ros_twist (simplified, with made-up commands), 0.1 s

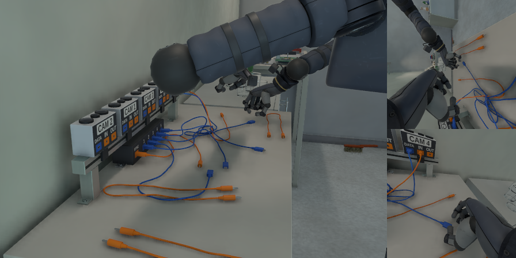R 441 -220 27, 15 31 -94, 95 -29 5, 11, tips 17 29 107, 18 65 108, 7 44 74, -10 40 66, -21 39 59. L 448 -24 152, 66 -18 -73, 26 96 0, 12, tips 18 -28 106, 17 -66 108, 6 -43 74, -10 -40 66, -21 -39 59. Base. Camera -99 980 397, 52 -79 -31, -83 -55 1

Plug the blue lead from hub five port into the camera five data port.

right_twist: {linear: {x: 0.001, y: 0.000, z: -0.041}, angular: {x: 0.00, y: 0.00, z: 0.00}}
right_gripper: {position: 0.011}
right_thumb: {thumb_x: 0.000, thumb_y: 0.000, thumb_z: 0.000}
right_index: {index_x: 0.000, index_y: 0.000, index_z: 0.000}
right_middle: {middle_x: 0.000, middle_y: 0.000, middle_z: 0.000}
right_ring: {ring_x: 0.000, ring_y: 0.000, ring_z: 0.000}
right_little: {little_x: 0.000, little_y: 0.000, little_z: 0.000}
left_twist: {linear: {x: 0.000, y: 0.000, z: 0.000}, angular: {x: 0.00, y: 0.00, z: 0.00}}
left_gripper: {position: 0.012}
left_thumb: {thumb_x: 0.000, thumb_y: 0.000, thumb_z: 0.000}
left_index: {index_x: 0.000, index_y: 0.000, index_z: 0.000}
left_middle: {middle_x: 0.000, middle_y: 0.000, middle_z: 0.000}
left_ring: {ring_x: 0.000, ring_y: 0.000, ring_z: 0.000}
left_little: {little_x: 0.000, little_y: 0.000, little_z: 0.000}
cmd_vel: {linear: {x: 0.000, y: 0.000}, angular: {z: 0.00}}
